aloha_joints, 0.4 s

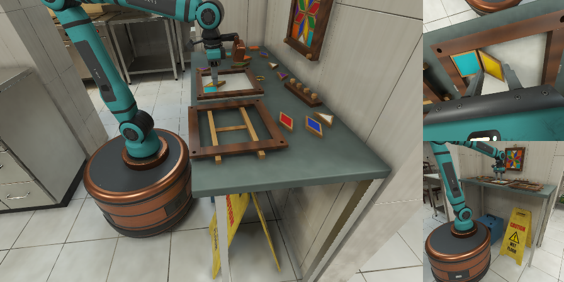R joints 16 -16 121 0 75 -15, 467 -119 901, 0 0 -100, 2 100 0, 44. Camera 396 -921 1232, 4 78 -63, 99 -10 -6
[0.287, -0.279, 2.112, 0.003, 1.304, -0.269, 0.40]

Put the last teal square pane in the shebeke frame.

[0.097, -0.263, 2.076, 0.001, 1.325, -0.079, 0.49]
